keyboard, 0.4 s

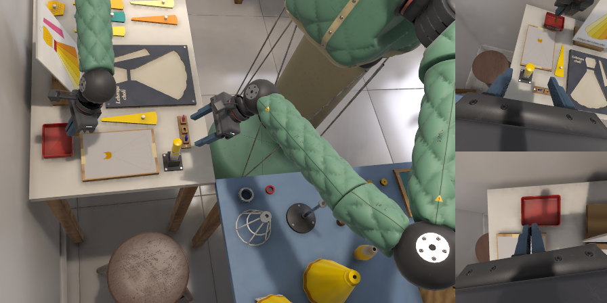R -223 1067 519, -40 90 -19, -36 4 93, 5. L 125 946 498, -64 76 -11, -18 0 98, 71. Camera 1171, 20 89 41, 98 -22 0

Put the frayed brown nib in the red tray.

R> a37 f21 s5 i2 e6 l1 x5
